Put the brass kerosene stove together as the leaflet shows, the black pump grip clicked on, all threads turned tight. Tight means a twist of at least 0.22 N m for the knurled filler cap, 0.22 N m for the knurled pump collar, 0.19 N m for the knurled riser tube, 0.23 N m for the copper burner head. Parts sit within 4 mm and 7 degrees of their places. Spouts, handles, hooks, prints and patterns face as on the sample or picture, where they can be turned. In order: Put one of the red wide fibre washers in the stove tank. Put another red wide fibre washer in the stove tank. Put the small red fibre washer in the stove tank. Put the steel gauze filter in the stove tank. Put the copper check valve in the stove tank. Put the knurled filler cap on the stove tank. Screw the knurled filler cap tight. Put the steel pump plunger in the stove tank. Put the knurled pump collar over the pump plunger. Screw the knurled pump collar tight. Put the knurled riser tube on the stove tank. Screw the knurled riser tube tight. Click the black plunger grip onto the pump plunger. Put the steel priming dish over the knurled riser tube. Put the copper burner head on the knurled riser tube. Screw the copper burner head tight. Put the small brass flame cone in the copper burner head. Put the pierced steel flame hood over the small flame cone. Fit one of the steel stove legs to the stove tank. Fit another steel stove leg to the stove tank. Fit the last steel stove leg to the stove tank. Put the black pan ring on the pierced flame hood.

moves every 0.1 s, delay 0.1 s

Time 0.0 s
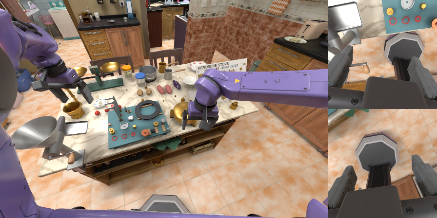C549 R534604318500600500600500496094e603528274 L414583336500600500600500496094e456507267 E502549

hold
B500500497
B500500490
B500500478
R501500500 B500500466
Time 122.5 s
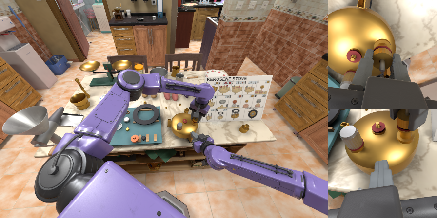C549 R542651336473552581595499532000e614582245 L549643355500600500573500432031e471564336 E531549

L501501501500579500500e494517502
L501501501500578500500
L501501500500579500500e496517502
L501501500500579500500
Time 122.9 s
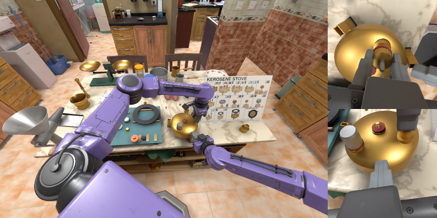C549 R542651336473552581595499532000e614582245 L549643356500600500501500400031e469569337 E531549

L501501500500579500500e496517500
L501501500500579500500
L501501500500578500500e498515500
L501502500500578500500
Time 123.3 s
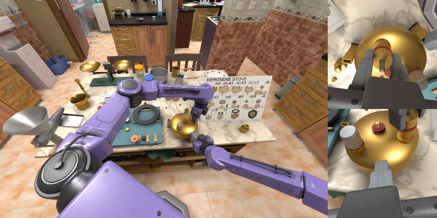C549 R542652336473552581595499532000e614583245 L549644356500600500428500430031e468575337 E531549

L501502499500578500500e498515500
L501502499500579500500
L501502499500579500500e498515499
L501502499500579500500
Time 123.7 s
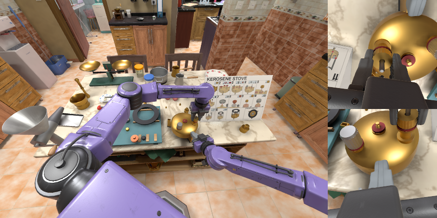C549 R542650336473552581595499532000e614582245 L549643356500600501400500503031e468577337 E531549

L500502499500579500500e497517498
L500502499499579500500
L500502499499579500500
L500502499499578500500e499513498
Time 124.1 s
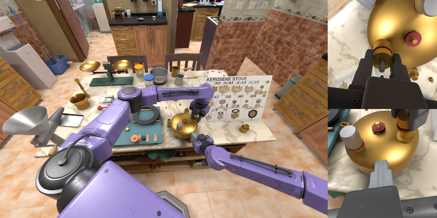C549 R541651336473552581595499532000e614583245 L549643356500600501433499574031e467582337 E531549

L500502500500577500500
L499502500500560500500
L499502500500539500500
Le500504500
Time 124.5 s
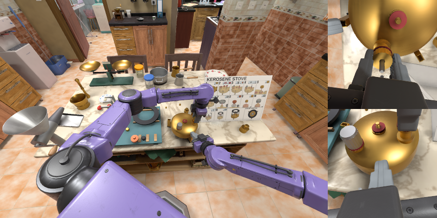C549 R541651336472551581595499533000e614583245 L549643356500600501500499600031e467585336 E531549

hold
hold
hold
L500501501
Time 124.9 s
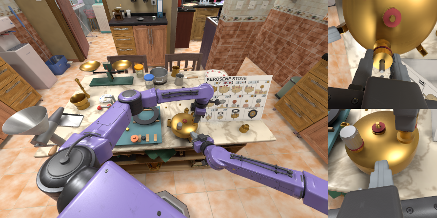C549 R541651336472551581595499533000e614583245 L549643356501600501511499599031e467586336 E531549

hold
hold
hold
L500501501500500500500
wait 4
L500501501500499500510
L500501501500499500509
hold
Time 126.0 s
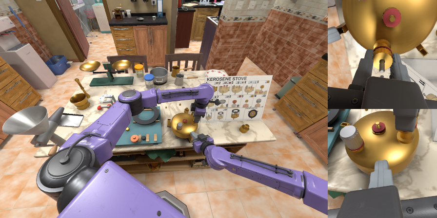C549 R542651336473551581595499533000e614582245 L549643356500600500512499599033e467586336 E531549

hold
L500501502500489500500
L500502501499468500500
L500502501499447500500e499493501
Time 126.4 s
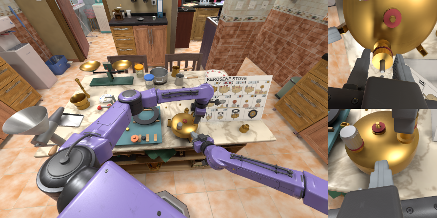C549 R542651336473551581595499532000e614582245 L549643356501600501510499600040e467586336 E531549

L500502501499432500500
L500501501499425500500e502490502
L500501501500423500500
L500501501500422500500e502488502
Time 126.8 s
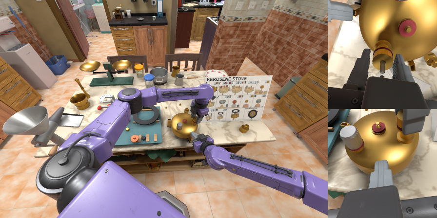C549 R542651336473551581595499532000e614583245 L549643355500600500453500588040e467583337 E531549

L500501502500422500500
L500501502499421500500e502488501
L500501502499421500500
L501501502499421500500e501489500
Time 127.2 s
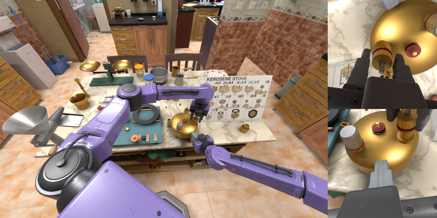C549 R542651336473551581595499532000e614582245 L549643355500600501404500528040e467579337 E531549

L501501501500422500500
L501501502500422500500
L500501501500422500500e502486500
L500501502499421500500
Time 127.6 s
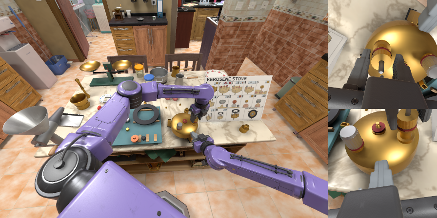C549 R542651336473551581595499532000e614583245 L549643355500600501414500450040e468575338 E531549

L500501502499421500500e503488499
L500501502499421500500
L500502502500422500500e505487499
L501501502500422500500
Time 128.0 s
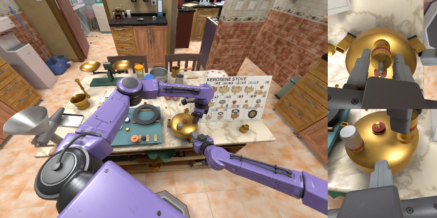C549 R542651336473551581595499532000e614583245 L549644355500600500477500403040e469571337 E531549

L501502501500422500500e505486498
L501501501499421499500
L500501502499421500500
L500501502499421500500e504483496
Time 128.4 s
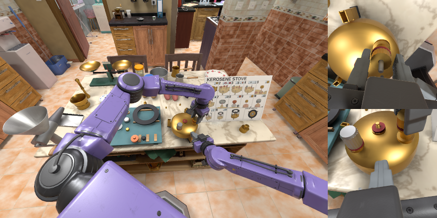C549 R542651336473551581595499532000e614583245 L549644355500600501554500416040e470566337 E531549

L500501502500422500500
L500501502500422500500e506483495
L500501502500422500500
L500501502500432500500e506486495
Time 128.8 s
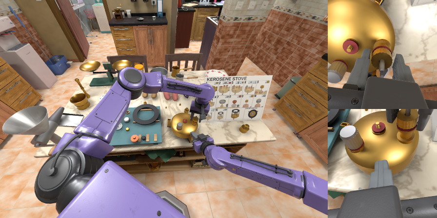C549 R542651336473551581595499532000e614582245 L549643355500600500598500480040e472561336 E531549

L501501502500453500500
L501501502500474500500
hold
L500501501499497500485
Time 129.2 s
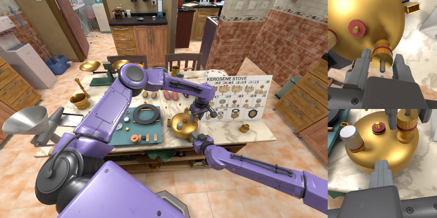C549 R542650336473551581595499532000e614582245 L549643356500600501593500536040e474557334 E531549

hold
hold
L500501501500500500500
L500501501500510500500
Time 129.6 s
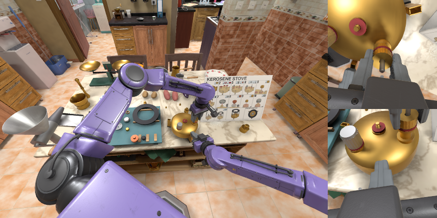C549 R542650336473551581595499532000e614582245 L549643355500600500591500541031e474557334 E531549

L500501501500531500500
L500501501500552500490e493512505
L500501501500567500500
L500501501500574500500e491518506
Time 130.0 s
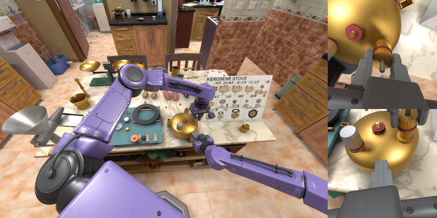C549 R542650336473552581595499532000e614582245 L549643355500600500599500512031e473558335 E531549

L500501502500576500500
L501501501500577500500e492518504
L501501501500577500500
L501501501500578500500e495520504
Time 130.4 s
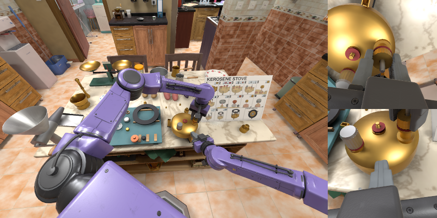C549 R542650336473552581595499532000e614582245 L549643355500600500579500439031e471563336 E531549

L501501501500578500500
L501501501500578500500e496519503
L501501501500578500500
L501501501500578500500e497516501
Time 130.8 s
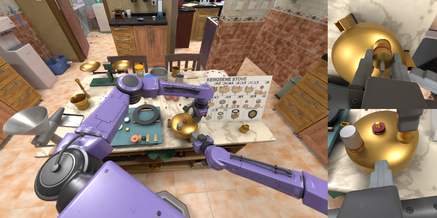C549 R542651336473552581595499532000e614583245 L549644356500600500521500402031e469569337 E531549

L502501500500578500500
L502501500500577500500e498516500
L501501500500577500500
L501501500501577500500e497517500
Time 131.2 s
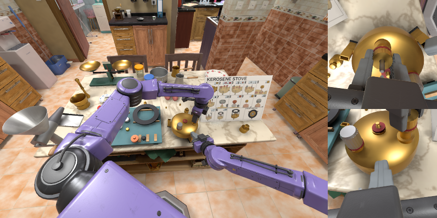C549 R542651336473552581595499532000e614582245 L549643356500600500437500422031e468573337 E531549

L501501499500578500500
L501501499500578500500
L501501499500578500500e498514499
L501501499500578500500
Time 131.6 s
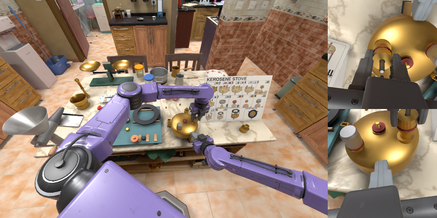C549 R542651336473552581595499532000e614583245 L549644356500600500400500491031e468577337 E531549

L500501499500578500500e498515499
L500501499500568500500
L500501499500547500500
hold
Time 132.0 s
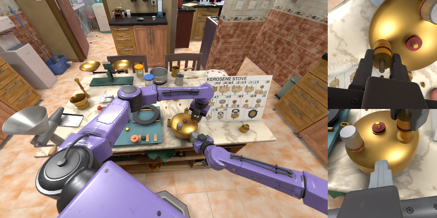C549 R541651336473552581595499532000e614582245 L549643356500600501422500562031e467581337 E531549

hold
hold
hold
hold
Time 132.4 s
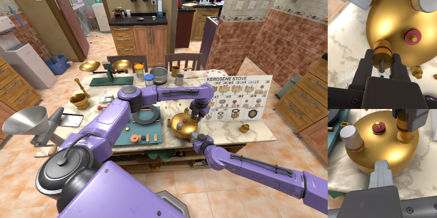C549 R541651336473552581595499532000e614582245 L549643356500600501432500573031e467582337 E531549

L499502500499507500500
L499502500499513500500
L499501500499518500500
L499501500499520500500e498507499
L499501500499515500500
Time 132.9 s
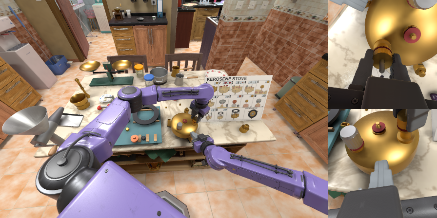C549 R541651336472551581595499532000e614582245 L549643356500600501439500579031e467582337 E531549

hold
hold
hold
L499501500500502500500
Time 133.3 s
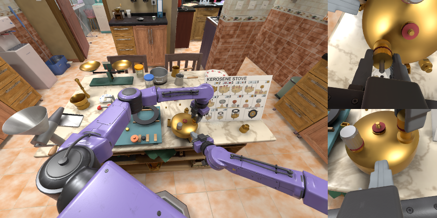C549 R541651336472551581595499533000e614582245 L549643356500600500448500586031e467584337 E531549

hold
hold
hold
L499501500500505501500
L499501500500509501500
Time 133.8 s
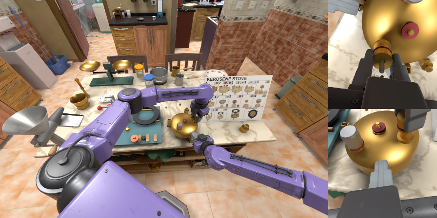C549 R541651336472551581595499533000e614582245 L549643356501600501449500586031e467584337 E531549

hold
hold
hold
hold
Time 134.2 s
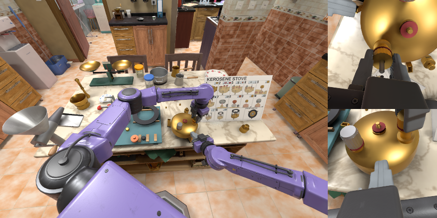C549 R541651336472551581595499533000e614582245 L549643356501600501455500589031e467584337 E531549

hold
L500501501500500500500
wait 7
L500501501500500500510
L500501501500500500509
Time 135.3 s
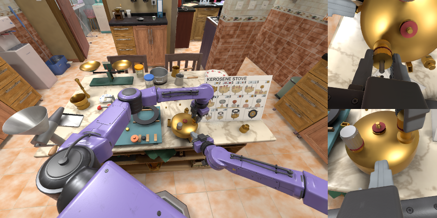C549 R542651336472551581595499533000e614582245 L549643356501600501455500589031e467584337 E531549

L500499502
L500492501499502501500
L499482501
L498469500499500501500
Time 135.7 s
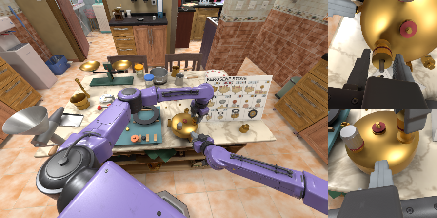C549 R542651336473551581595499533000e614582245 L549642356500600501456500590040e467583337 E531549

L492462500500495500500
L476467500500485500500e474481507
L458478500500473500500e457484508
L442491499499464500500e440490506
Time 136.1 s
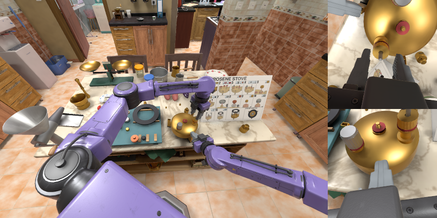C549 R541650336472551581595499533000e614582245 L545632355500600501450499587040e465578338 E531549

L433499498499458500500e434491503
L429504497499455500500e431491498
L427507497499453501500e428494492
L427508497499453501500
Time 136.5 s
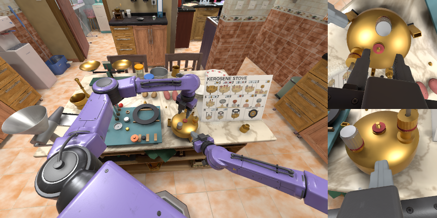C549 R542650336473551581595499533000e614582245 L527630354501600501419500559040e447574340 E531549

L426508497499453501500
L426509497499453500500
L426508497499452500500
L426509497499452500500
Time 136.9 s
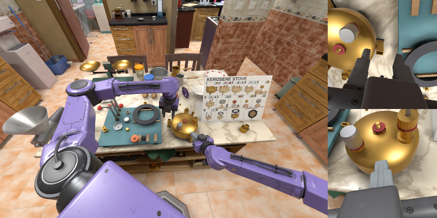C549 R542651336472552581595499533000e614583245 L505633353500600501401500515040e426573335 E531549

L426508497499452501500
L426508497499453501500
L426508496499453501500
L426508497499453500500
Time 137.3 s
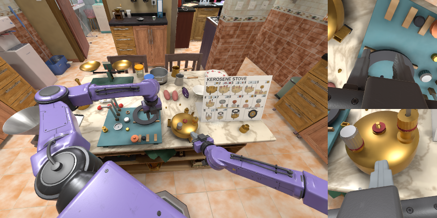C549 R542651336472552581595499533000e614583245 L483635352500600501406501467040e407572325 E531549

L426508497499453500500
L426508497499452500500
L426508497499452501497
Re498500503 L427508497499453501500e468499442
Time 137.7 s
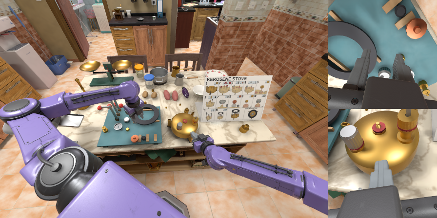C549 R542651336472552581595499533000e614583245 L464636351501600501427501431040e391573309 E531549

L426508497499453501500e473497443
L426508497499453501500
L426508497500453501500
L427508498500454501500
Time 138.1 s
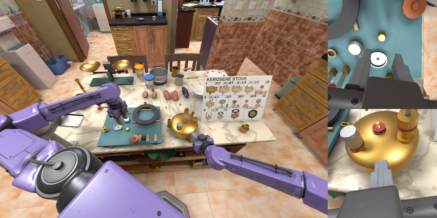C549 R542651336472551581595499533000e614582245 L439639350501600500474500404037e382572292 E531549

L429509498500455501500
L433511498499458500500
L441513498500462500500
L455516498500471500500
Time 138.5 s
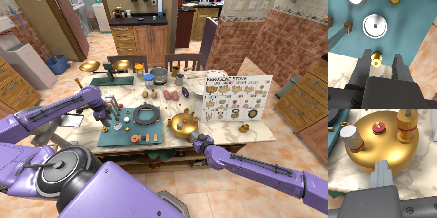C549 R542651336473552581595499533000e614582245 L418641349501600500519500402037e379571278 E531549

L470517499500480501500
L483513500
hold
hold
